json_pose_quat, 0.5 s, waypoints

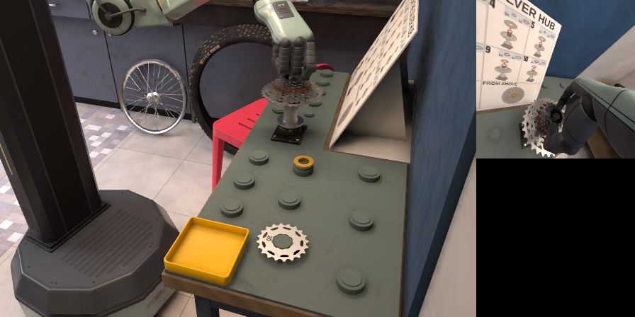R 677 124 139, 2 -2 -100, 84 -54 3, 18, tips 22 28 128, 24 78 128, 8 52 84, -14 49 75. Camera 1033 -659 530, -44 69 -57, 85 52 -3
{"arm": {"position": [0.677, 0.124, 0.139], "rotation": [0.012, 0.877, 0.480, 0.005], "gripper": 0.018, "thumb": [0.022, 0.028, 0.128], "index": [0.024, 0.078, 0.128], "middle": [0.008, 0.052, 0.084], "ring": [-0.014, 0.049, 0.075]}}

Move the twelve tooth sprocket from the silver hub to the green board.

{"arm": {"position": [0.677, 0.125, 0.138], "rotation": [0.012, 0.877, 0.479, 0.005], "gripper": 0.015, "thumb": [0.022, 0.032, 0.129], "index": [0.023, 0.081, 0.131], "middle": [0.008, 0.052, 0.089], "ring": [-0.014, 0.049, 0.080]}}
